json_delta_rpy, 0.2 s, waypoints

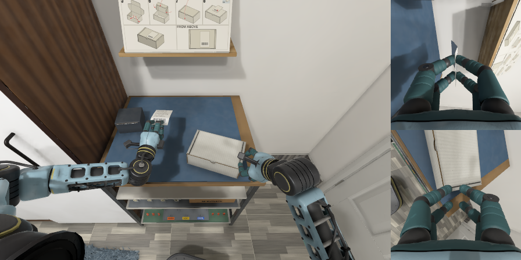R 461 -83 142, 55 30 -78, 84 -23 50, 12, tips 18 -14 131, 19 14 131, -19 14 131, -19 -14 131. L 538 279 172, 98 16 -6, 6 2 100, 0, tips 19 5 130, 19 -5 130, -19 -4 131, -19 5 130. Base. Head 14 48. Camera 129 20 647, 65 16 -74, 24 -97 0

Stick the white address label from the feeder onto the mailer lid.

{"right": {"position": {"x": 23.4, "y": -1.4, "z": -0.9}, "rotation": {"roll": 11.1, "pitch": 14.4, "yaw": -13.7}, "thumb": {"thumb_x": 0.0, "thumb_y": 0.1, "thumb_z": 0.0}, "index": {"index_x": 0.0, "index_y": -0.1, "index_z": 0.0}, "ring": {"ring_x": 0.0, "ring_y": 0.1, "ring_z": 0.0}}, "left": {"position": {"x": -12.1, "y": -75.6, "z": 0.6}, "rotation": {"roll": 0.7, "pitch": -2.3, "yaw": -5.0}, "thumb": {"thumb_x": 0.0, "thumb_y": -26.0, "thumb_z": -17.0}, "index": {"index_x": 0.0, "index_y": 36.6, "index_z": -32.4}, "middle": {"middle_x": 0.0, "middle_y": 39.3, "middle_z": -34.7}, "ring": {"ring_x": 0.0, "ring_y": -37.8, "ring_z": -33.2}}}
